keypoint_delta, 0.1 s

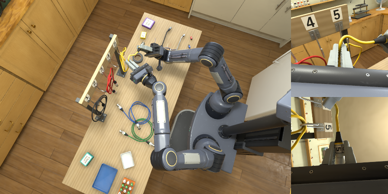R -31 831 517, -76 -64 -9, 64 -72 -26, 17. L -92 830 430, -69 9 72, 71 27 65, 5. Base. Camera 1222, -1 96 28, 100 1 0

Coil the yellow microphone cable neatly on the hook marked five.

R505505504479524508521476491 L500500500497499498504501504
